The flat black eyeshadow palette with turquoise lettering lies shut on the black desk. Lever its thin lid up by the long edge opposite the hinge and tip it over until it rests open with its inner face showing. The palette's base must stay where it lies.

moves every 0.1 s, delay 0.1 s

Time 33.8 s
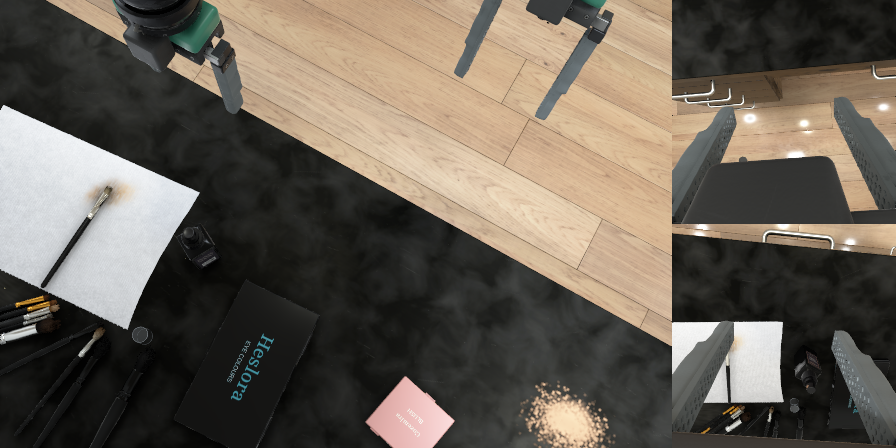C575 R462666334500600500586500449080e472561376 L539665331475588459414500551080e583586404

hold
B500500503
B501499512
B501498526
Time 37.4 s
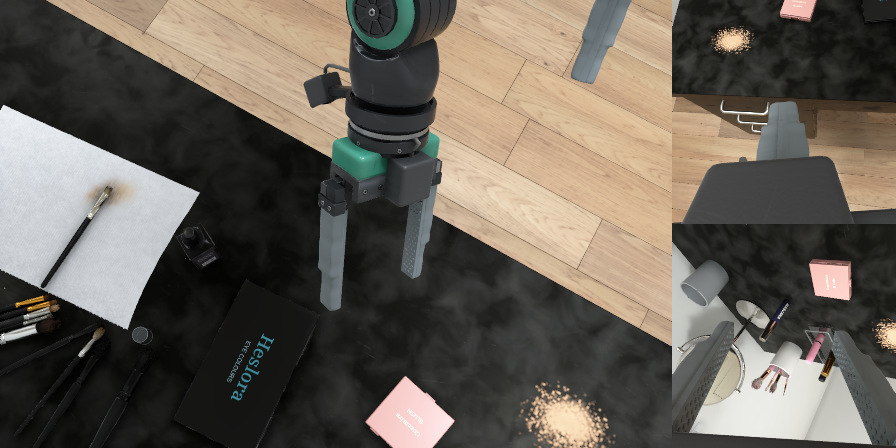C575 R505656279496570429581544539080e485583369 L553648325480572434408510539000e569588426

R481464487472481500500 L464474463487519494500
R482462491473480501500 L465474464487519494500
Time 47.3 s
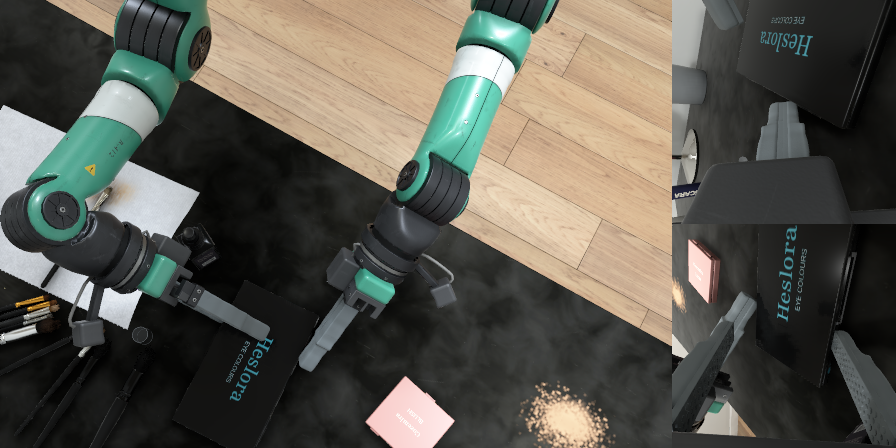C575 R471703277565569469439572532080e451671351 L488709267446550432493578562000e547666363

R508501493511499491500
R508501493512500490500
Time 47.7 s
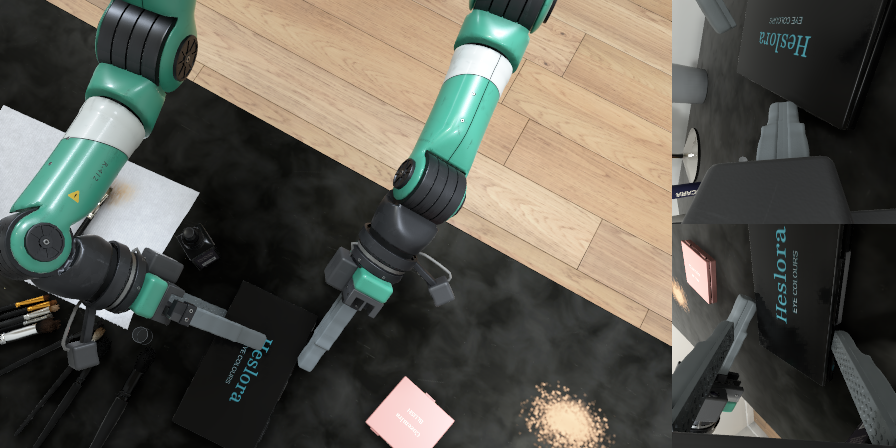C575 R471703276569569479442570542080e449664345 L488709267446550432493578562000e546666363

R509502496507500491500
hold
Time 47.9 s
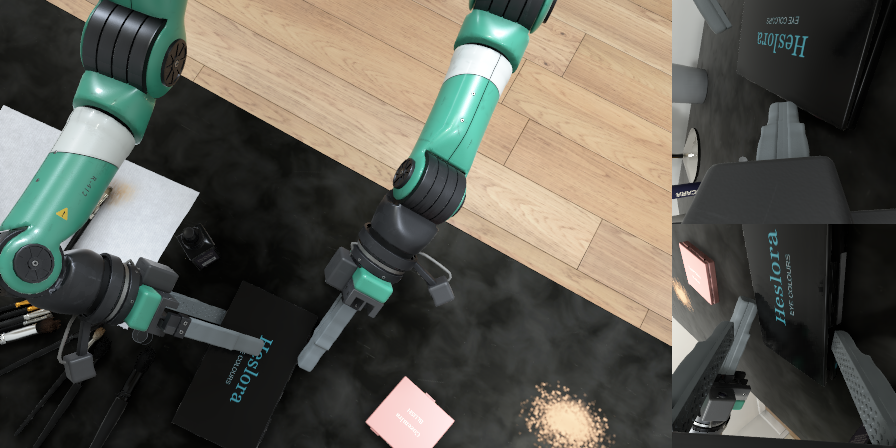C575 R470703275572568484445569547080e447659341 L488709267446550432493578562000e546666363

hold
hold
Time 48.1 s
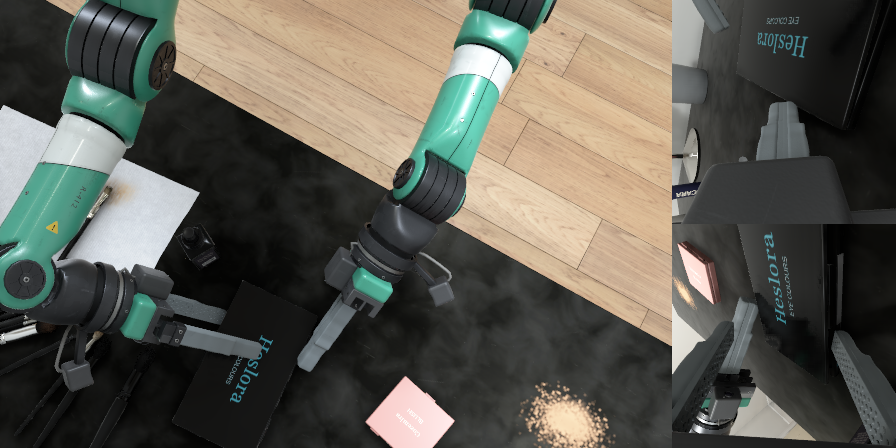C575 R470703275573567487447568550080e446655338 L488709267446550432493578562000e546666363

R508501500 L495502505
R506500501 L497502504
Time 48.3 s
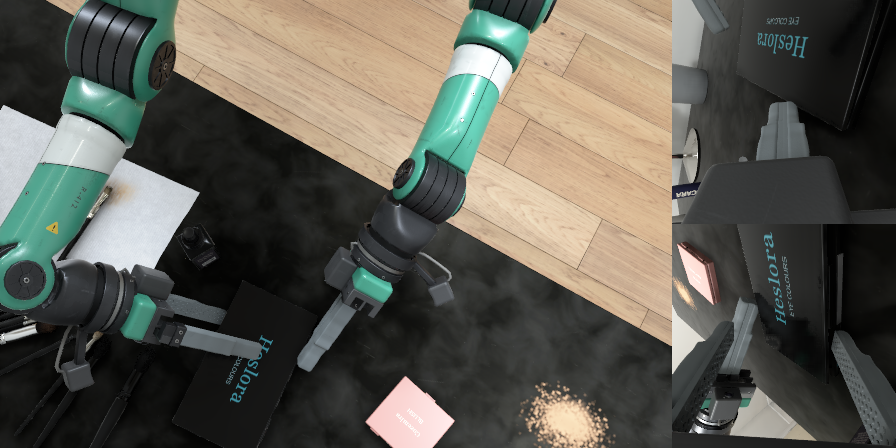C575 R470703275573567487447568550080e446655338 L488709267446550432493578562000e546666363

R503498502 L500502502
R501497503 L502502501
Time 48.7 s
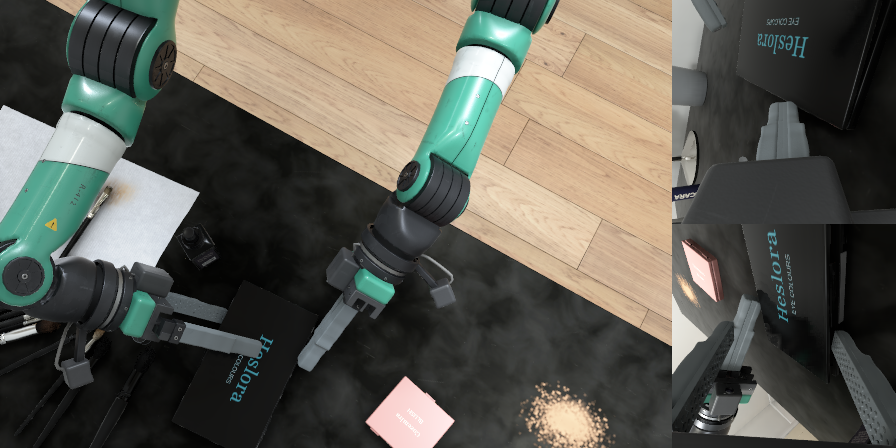C575 R471702276575565486448570549080e446656339 L488709267445549433493578563000e547666363

R503487499 L503501500
R506481497 L502501500
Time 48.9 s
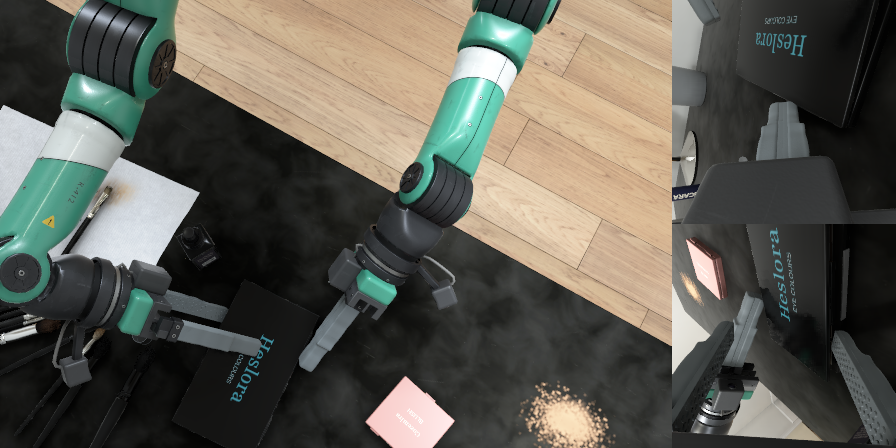C575 R471701276575564485449571549080e446656339 L488709267444549433493577563000e547666363

R512473495 L502501500
R517467492
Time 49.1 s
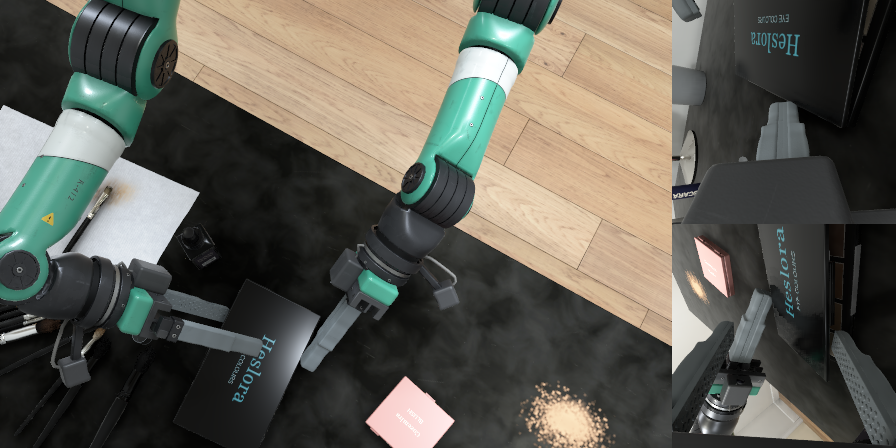C575 R472698275575564485449571549080e446657340 L489709267444550433493577563000e547666363

R524464489 L501501500
R529464486 L502501499
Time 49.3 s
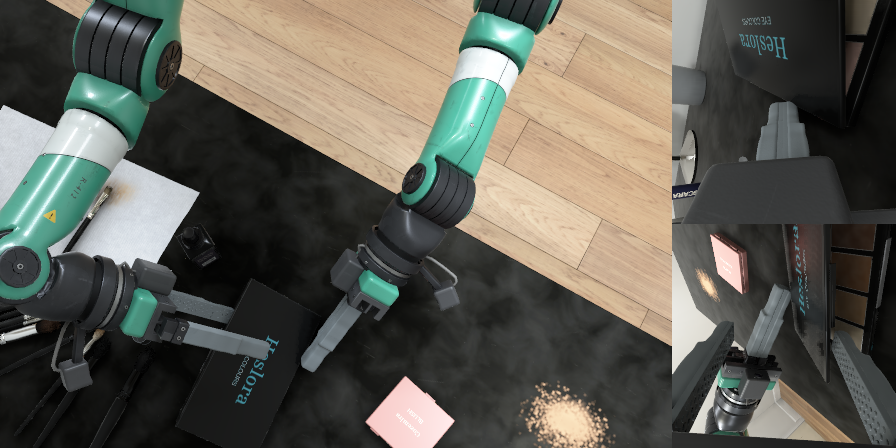C575 R475692274575564485449571549080e447656339 L489709267444550433493577563000e547666362

R535469483
R539476481 L503501499
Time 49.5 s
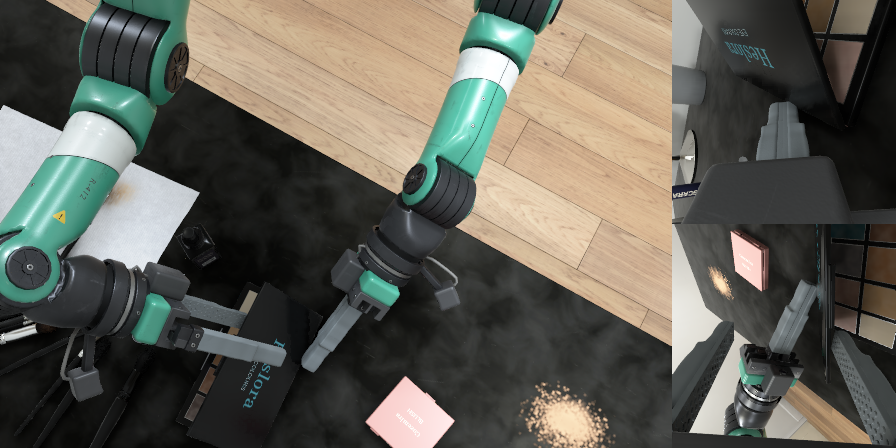C575 R480686271575564485449571549080e449655337 L489710266444550434493577563000e547666362

R540485480
R539492481 L501499499
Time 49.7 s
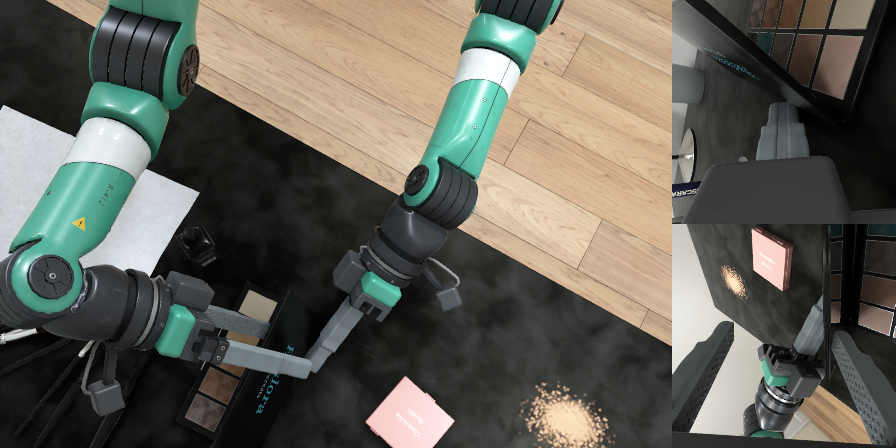C575 R487682268575564486449571549080e452652334 L490710266444550434494577563000e548666362

R535499483 L501499499
R529503486 L501499499
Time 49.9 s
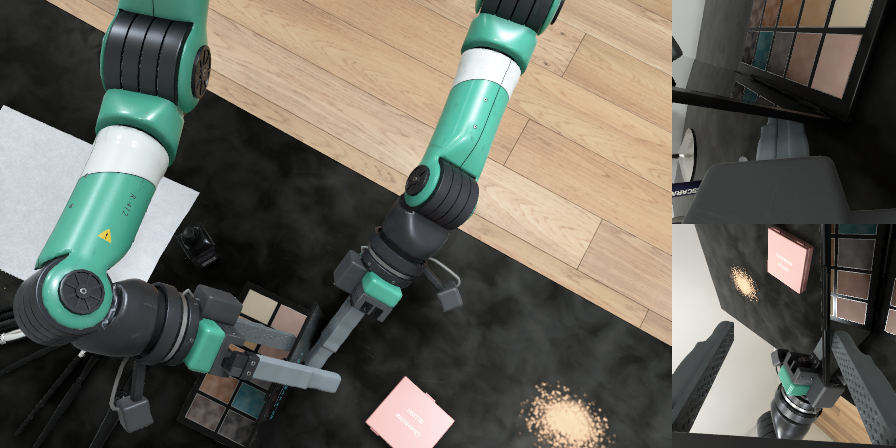C575 R493680265575564486449571549080e456649332 L490710266444550434494577563000e548666362

R521506490 L502499499
R513505493
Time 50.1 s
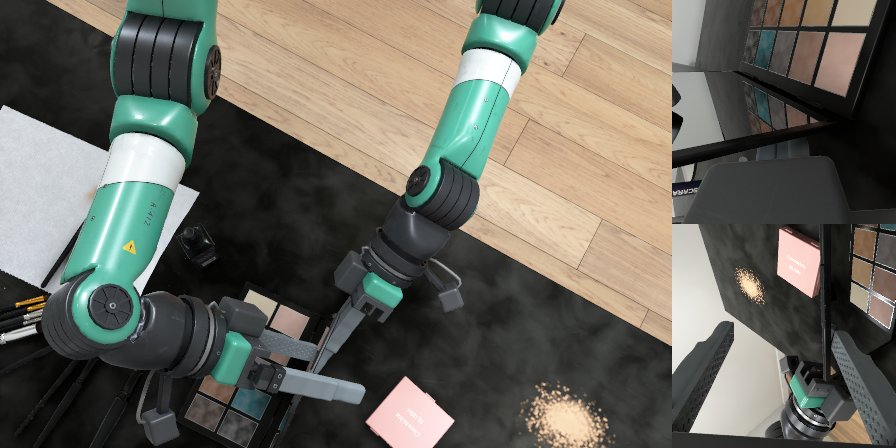C575 R498681262576564486449571549080e459647330 L490710266444550434494577563000e548666362

R508504496
R502501498 L501500501
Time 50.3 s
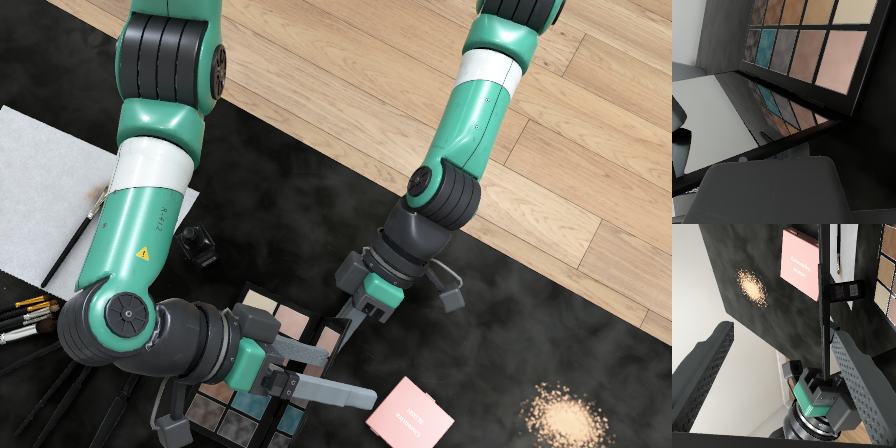C575 R500682261576564486449571549080e460646329 L490710266444550434494577563000e548666362

R495497502 L505497504
R487491506 L510493508499500500500
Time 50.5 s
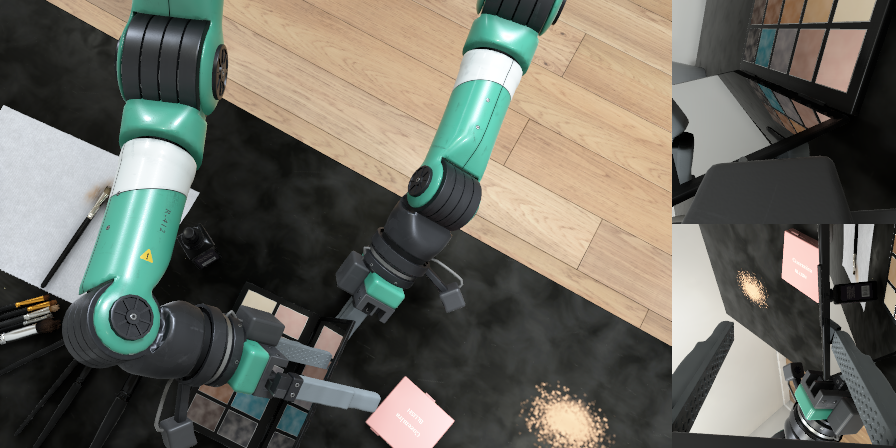C575 R501682261575564485449571549080e461645329 L491710266444550434494577563000e548666362

R480485510 L517488514497500502500
R476481512 L521483521495500504500
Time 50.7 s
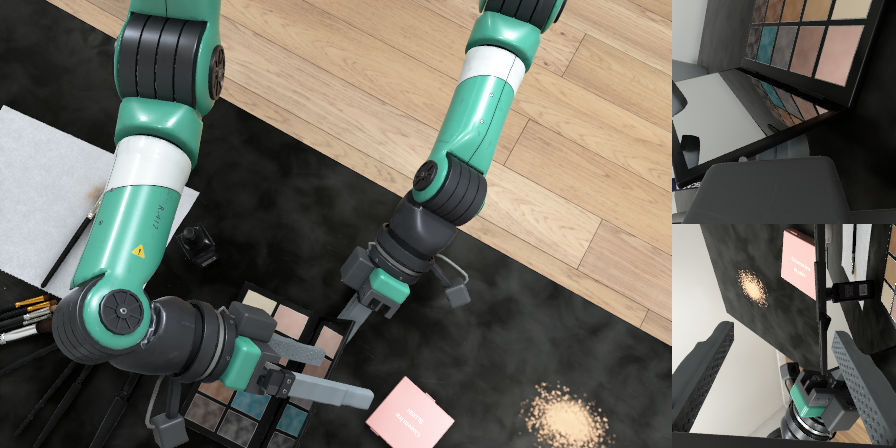C575 R499680262575564485449571549080e460646329 L493708267444549433494577563000e549668364

R475480513 L522481524494500505500
R477481512 L521481524494500505500
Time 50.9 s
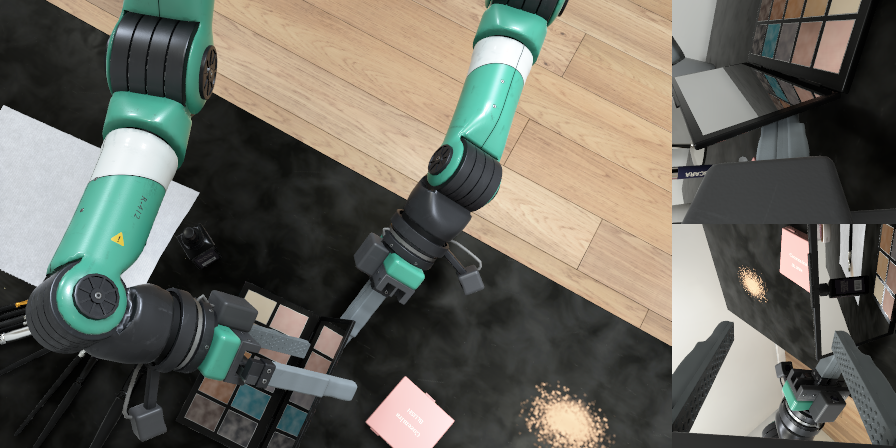C575 R494677264575564485449571549080e458648330 L496705271443546432492579560000e552673369

R484486508 L514486516
R492493504 L507493508
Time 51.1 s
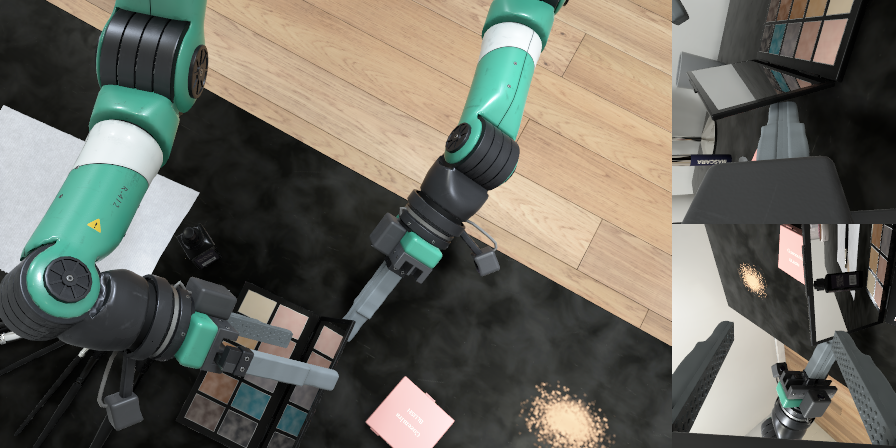C575 R490674266575564485449571549080e455648331 L500702275442542430489581558000e555678375

hold
hold
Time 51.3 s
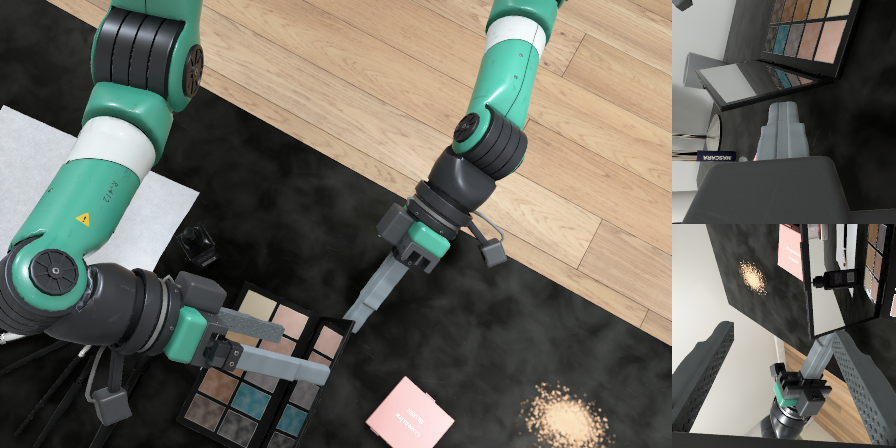C575 R489673267575564485449571549080e454648332 L501701277442541430489581557000e557679377

hold
R497493505498501496500 L510492503498499502540
R493486511495503491500 L520483507496498503540
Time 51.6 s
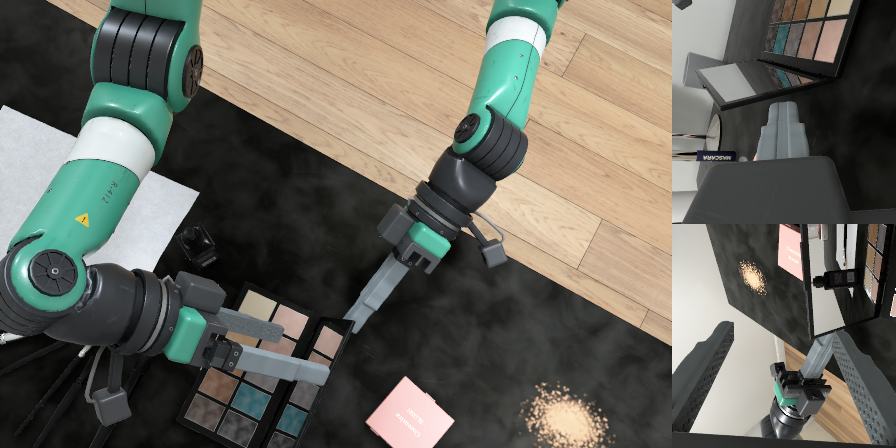C575 R489673267575564485449571549080e454648332 L501701276442541430489581557000e557679377

R490480520493504487500 L530474513494497504540
R490479528493503486500 L533470517494497504540
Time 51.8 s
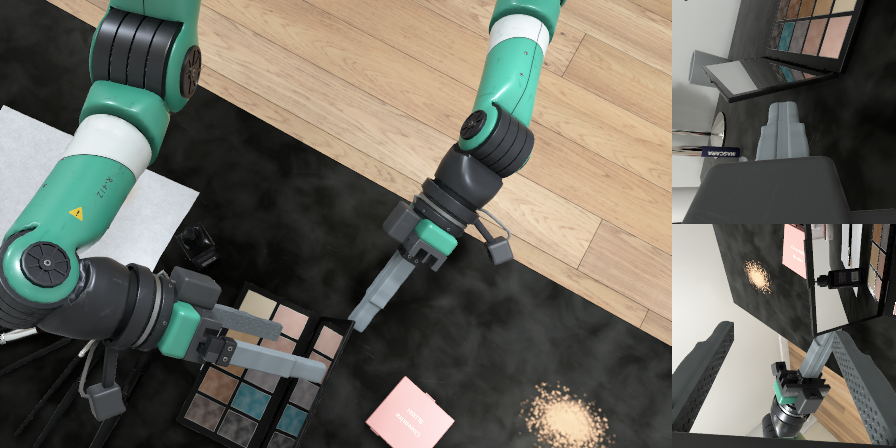C575 R488670268578561483453574548080e453651333 L504698277442539429487582555003e558681379

R491479531493501486500 L532469518493497504540
R492480532493500488500 L529471518494497504540
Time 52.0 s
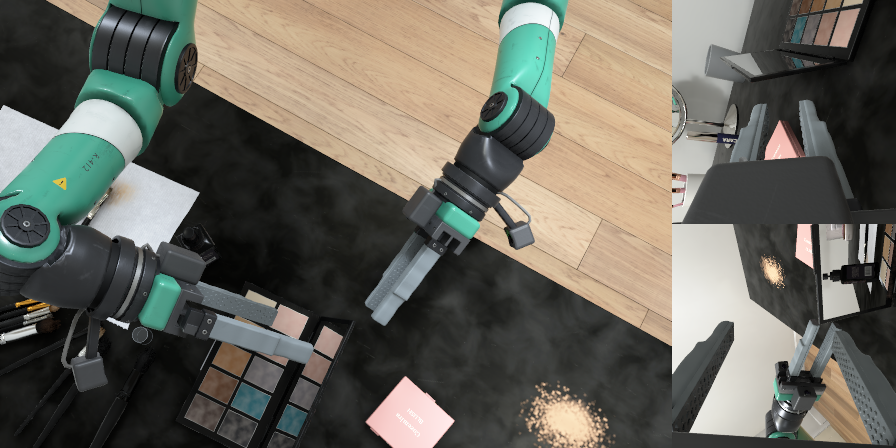C575 R486667272582553478460580546080e451657338 L509694280442535426484584552032e561683383

R495484529494499490500 L523477516494498503534
R497488524496499493500 L516482513496499502500
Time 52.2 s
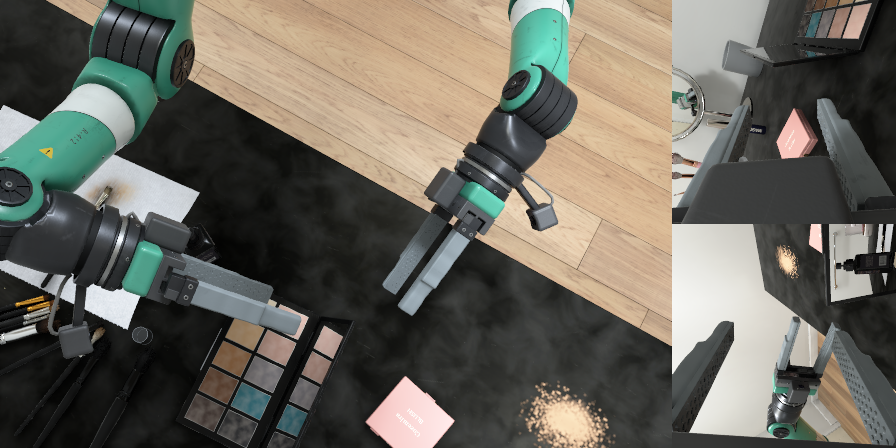C575 R485663278585546476467584542080e449662342 L515688283443530424481585548060e563685388

R499493514 L510490507
R499497506499500498500 L504495503
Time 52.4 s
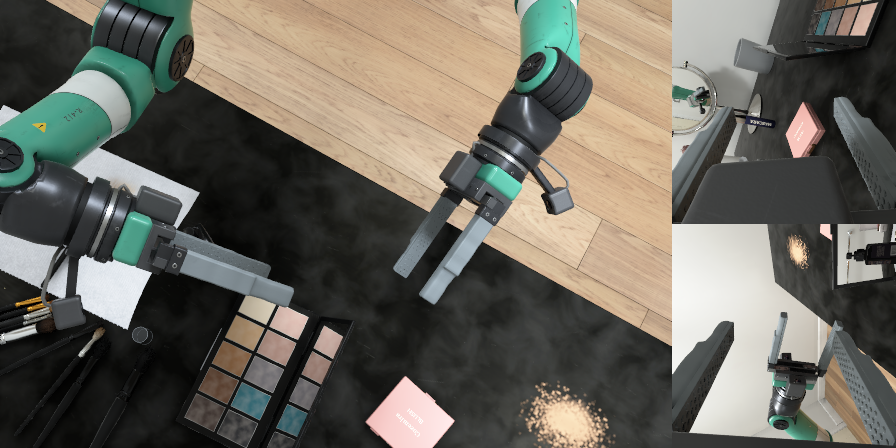C575 R484661282587541474471587539080e448665346 L518685286443528423479586546080e565686391

R500499501
hold
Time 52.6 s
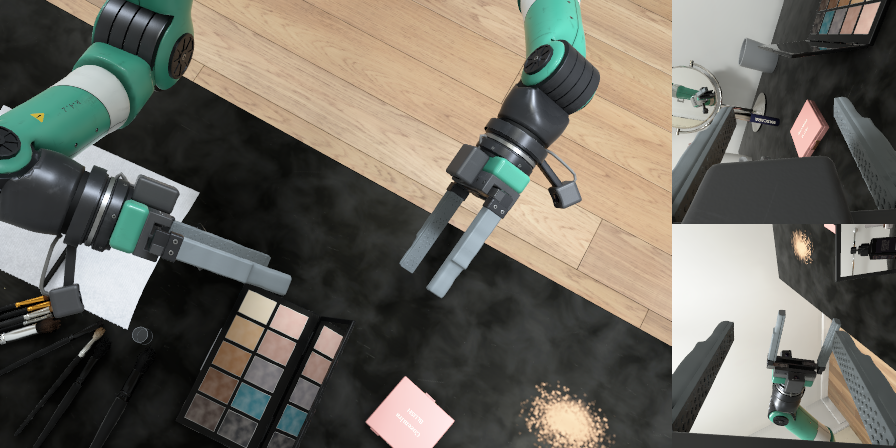C575 R484660284588540474472588539080e448666347 L519684287443527422479587545080e565686391

hold
hold
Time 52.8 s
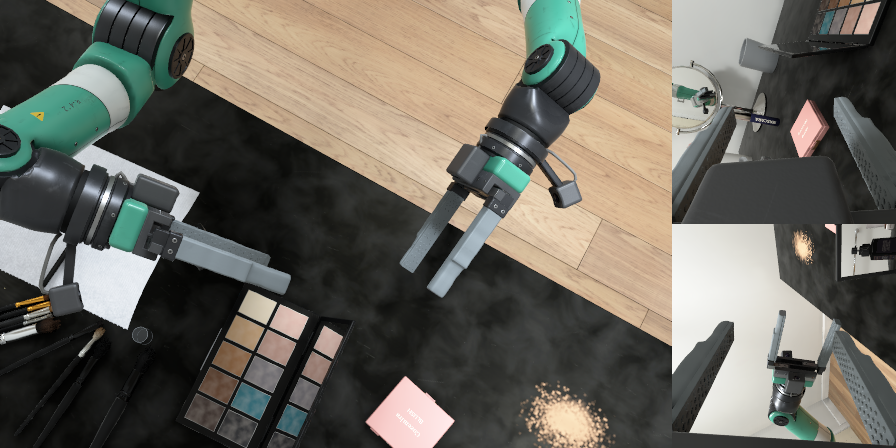C575 R484660284588539474472588539080e448666347 L519684287443527422479587545080e565686391

hold
hold
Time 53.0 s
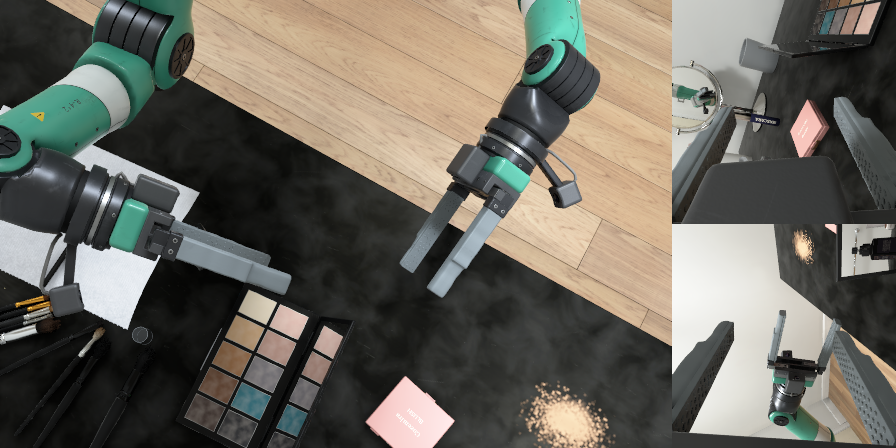C575 R484660284588539474472588539080e448666347 L519684287443527422479587545080e565686391

hold
hold
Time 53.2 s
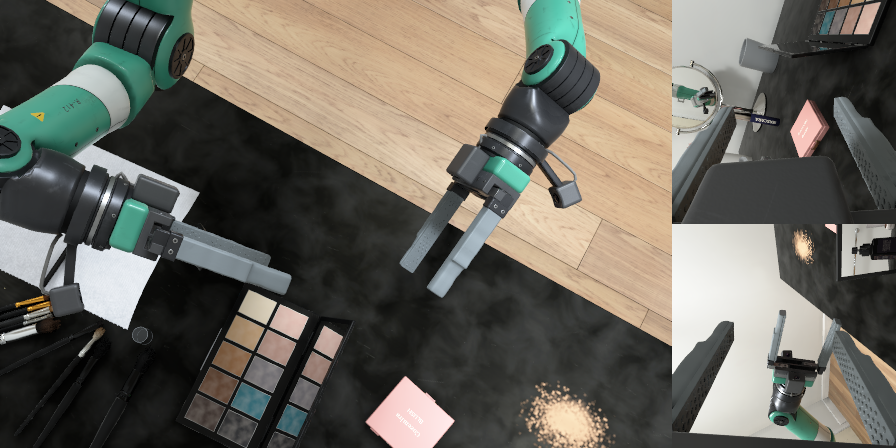C575 R484660284588539474472588539080e448666347 L519684287443527422479587545080e565686391

hold
hold
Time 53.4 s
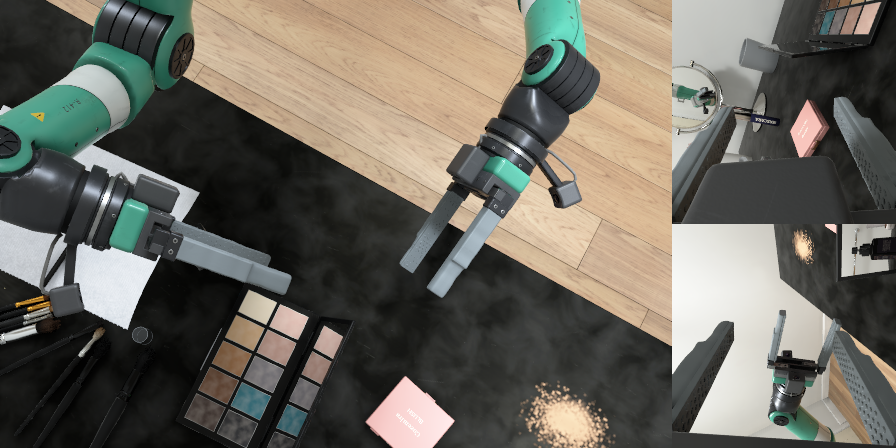C575 R484660284588539474472588539080e448666347 L519684287443527422479587545080e565686391

done
